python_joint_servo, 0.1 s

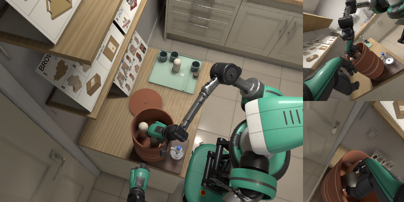R joints 134 -1 -112 84 96 -76 94, 484 105 322, 0 0 -100, 97 -22 0, 29, tips 15 16 124, 15 75 126, 7 45 63, -10 43 56, -22 42 51. L joints 70 56 -25 81 114 -100 -60, 484 299 388, 19 -25 -95, -4 97 -26, 24, tips 15 -27 124, 23 -67 125, 6 -66 125, -10 -40 66, -22 -40 59. Torso joints 312. Base. Camera 382 484 1556, 13 -42 -90, -96 -29 0
right.servo_j([2.335, -0.020, -1.957, 1.471, 1.669, -1.330, 1.639])
right.gripper.move(0.029)
right.move_thumb(0.015, 0.016, 0.124)
right.move_index(0.015, 0.075, 0.126)
right.move_middle(0.007, 0.045, 0.063)
right.move_ring(-0.010, 0.043, 0.056)
right.move_little(-0.022, 0.042, 0.051)
left.servo_j([1.224, 0.977, -0.445, 1.406, 1.987, -1.749, -1.039])
left.gripper.move(0.024)
left.move_thumb(0.015, -0.027, 0.124)
left.move_index(0.023, -0.067, 0.125)
left.move_middle(0.006, -0.066, 0.125)
left.move_ring(-0.010, -0.040, 0.066)
left.move_little(-0.022, -0.040, 0.059)
torso.move(0.312)
base.move(0.000, 0.000, 0.000)

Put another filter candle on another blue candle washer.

right.servo_j([2.295, -0.046, -1.922, 1.426, 1.644, -1.432, 1.725])
right.gripper.move(0.016)
right.move_thumb(0.016, 0.016, 0.124)
right.move_index(0.015, 0.076, 0.126)
right.move_little(-0.021, 0.042, 0.051)
left.servo_j([1.219, 0.978, -0.445, 1.412, 1.988, -1.745, -1.039])
left.move_thumb(0.015, -0.028, 0.124)
left.move_little(-0.021, -0.040, 0.059)
torso.move(0.313)
